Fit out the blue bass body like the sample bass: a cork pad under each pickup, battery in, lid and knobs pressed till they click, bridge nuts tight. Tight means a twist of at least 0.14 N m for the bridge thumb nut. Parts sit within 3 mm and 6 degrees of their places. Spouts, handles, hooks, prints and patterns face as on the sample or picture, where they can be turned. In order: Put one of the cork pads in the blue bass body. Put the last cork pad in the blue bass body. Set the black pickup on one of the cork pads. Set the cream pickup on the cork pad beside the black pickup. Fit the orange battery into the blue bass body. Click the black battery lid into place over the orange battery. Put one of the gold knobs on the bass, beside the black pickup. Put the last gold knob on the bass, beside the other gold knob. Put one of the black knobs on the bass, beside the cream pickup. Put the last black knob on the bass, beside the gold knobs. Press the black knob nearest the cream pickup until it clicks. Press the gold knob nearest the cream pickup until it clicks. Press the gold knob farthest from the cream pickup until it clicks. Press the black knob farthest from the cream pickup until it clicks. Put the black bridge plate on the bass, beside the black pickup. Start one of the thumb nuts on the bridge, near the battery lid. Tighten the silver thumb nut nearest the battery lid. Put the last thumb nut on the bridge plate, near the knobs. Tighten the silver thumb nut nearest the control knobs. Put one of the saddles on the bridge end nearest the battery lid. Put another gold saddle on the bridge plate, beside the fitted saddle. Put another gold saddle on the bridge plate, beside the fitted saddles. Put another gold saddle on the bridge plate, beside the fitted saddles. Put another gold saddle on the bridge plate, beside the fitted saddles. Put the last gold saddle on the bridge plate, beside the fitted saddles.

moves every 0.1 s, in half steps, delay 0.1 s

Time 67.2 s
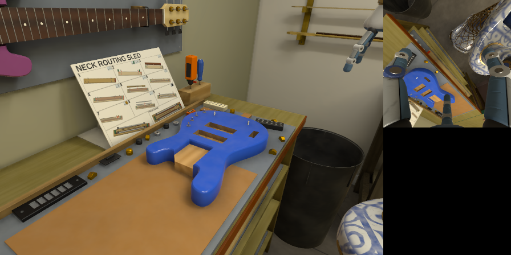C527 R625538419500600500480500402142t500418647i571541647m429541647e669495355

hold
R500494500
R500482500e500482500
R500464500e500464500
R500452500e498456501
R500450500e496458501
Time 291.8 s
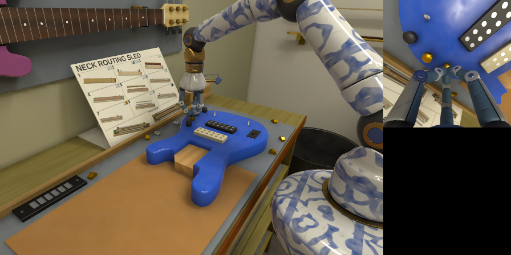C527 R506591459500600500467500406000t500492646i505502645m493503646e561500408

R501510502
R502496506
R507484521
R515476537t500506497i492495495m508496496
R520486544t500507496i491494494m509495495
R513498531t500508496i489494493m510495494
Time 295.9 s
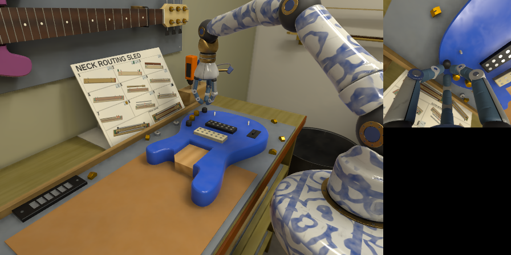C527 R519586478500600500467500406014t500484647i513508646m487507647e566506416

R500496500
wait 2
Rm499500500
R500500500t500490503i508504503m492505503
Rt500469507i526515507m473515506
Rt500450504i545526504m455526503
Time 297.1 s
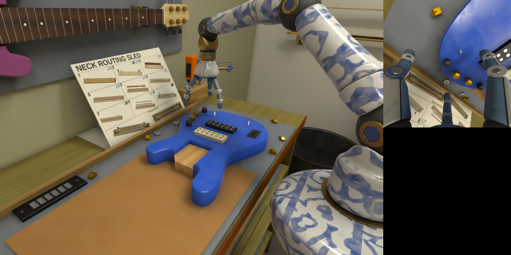C527 R518585478500600500467500406142t500421648i568540648m432540648e566505415

R492500490t500501500i500500499m500500499
R482500479t500515500i495497500m506497500
R469500462503494501500i490494500m510494500
R458500447503486501500t500511500i490494500m510494500
R443498431501482502500t500505500i491495500m510494500
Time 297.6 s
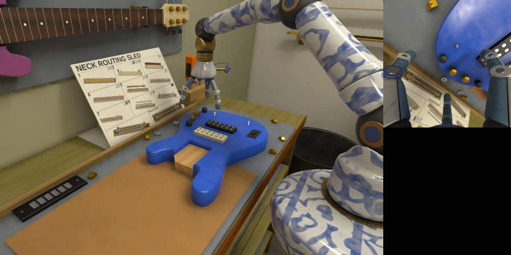C527 R515585474500600500469500405131t500430647i566538647m435538647e565503413

R432500416501478504500t500504500i491495500m510494500
R424500408503472503500t500504500i491495500m510494500
R423498404503468503500t500505500i491495500m510494500
R420500403501466504500t500506500i491495500m510494500
R423500404503466503500t500507500i491495500m510494500
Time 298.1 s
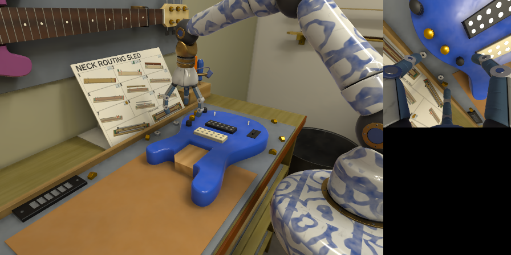C527 R496585452497600503492503400104t500437647i552530647m450529647e559497404

R420500403504464505500t500508500i491495500m510494499
R422500403504464505500t500508500i490494498m510494495
R422500403505462502500t500508500i490494494m510494491
R423500404505462502500t500508500i490494490m511494487
R420500403506462504500t500509497i489494487m510494490
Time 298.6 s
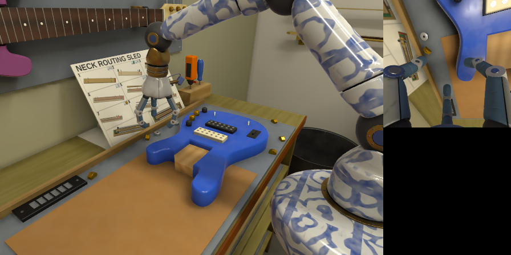C527 R476585428493600505522507403077t500448647i539523646m464521644e550496396

R423500404508462504500t500511492i490494491m510495494
R423500404507462502500t500512489i490494495m509495498
R420500403507464502500t500512489i491495499m505497500
R420500403505466502500t500511493i495497500m504497500
R423502404505468502500t500508496i496498500
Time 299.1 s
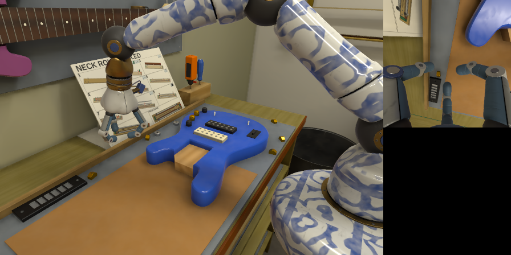C527 R452585400489599509557513419040t500466636i522513633m479512633e536501386

R423508404508470504500t500506499
R421518405508472504500t500505500
R429534415505476502500t500505500
R440550428505480502500
R458560449503488501500
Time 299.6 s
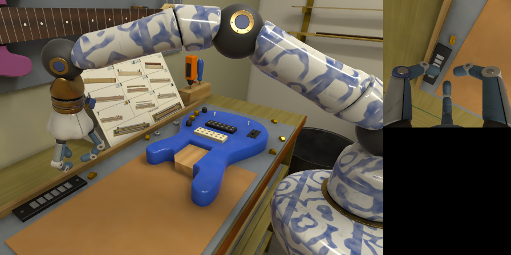C527 R433588376486598511576518437029t500476633i519511633m481511633e520516372

R477560472501496502500
R490548489
R497532497501500502500
R499522498
R500518500
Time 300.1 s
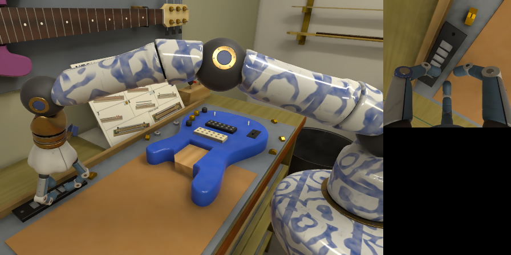C527 R425603367485598511580519443027t500478633i518511633m481510633e514528365

R501512502
R501506502
hold
R500500500
hold
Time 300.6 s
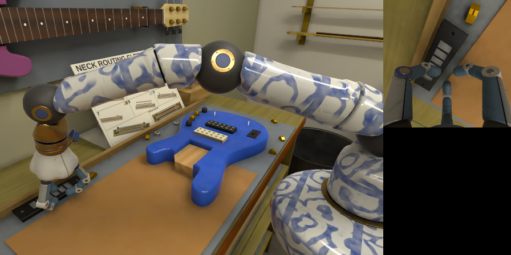C527 R425606367484598511580519443027t500478633i518511633m481510633e514529366

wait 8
R499500503
R498502505
R498504507
R499504509500502500500
R497502510
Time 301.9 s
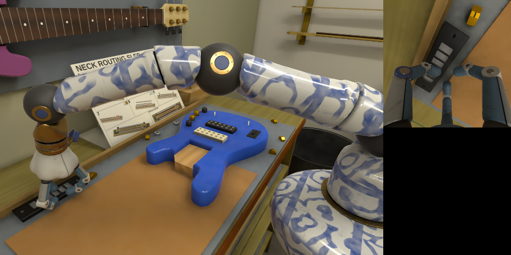C527 R424606368484598511580519443027t500478633i518511633m481510633e513530366

R496502508
R496504506
R499506503
R500508500
R500510500
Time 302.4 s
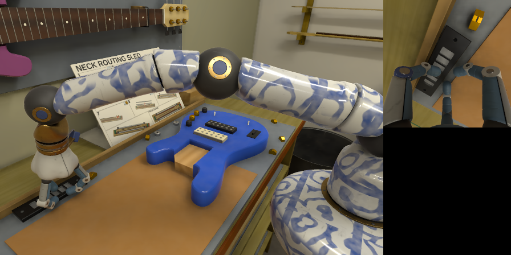C527 R423608369484598511580519443027t500478633i518511633m481510633e513532366

R500508500
R500506500
hold
R501504502
hold
